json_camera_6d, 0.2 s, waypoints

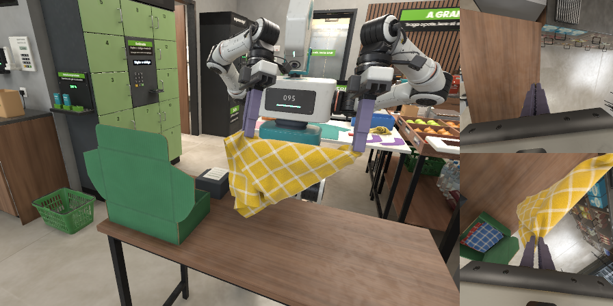R 46 -53 636, -17 99 -1, 31 5 -95, 10. L 298 -15 576, -14 99 8, -21 5 -98, 2. Base. Camera 558, 2 -93 -36
{"right": {"position": [0.046, -0.053, 0.636], "rotation": [0.934, 0.162, 0.318, 0.314, 0.048, -0.948], "gripper": 0.010}, "left": {"position": [0.298, -0.015, 0.576], "rotation": [0.967, 0.151, -0.203, -0.213, 0.053, -0.976], "gripper": 0.002}, "base": [0.000, 0.000, 0.000]}

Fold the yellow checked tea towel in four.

{"right": {"position": [0.046, -0.050, 0.638], "rotation": [0.931, 0.167, 0.324, 0.320, 0.054, -0.946], "gripper": 0.006}, "left": {"position": [0.298, -0.016, 0.576], "rotation": [0.967, 0.150, -0.204, -0.214, 0.054, -0.975], "gripper": 0.002}, "base": [0.000, 0.000, 0.000]}
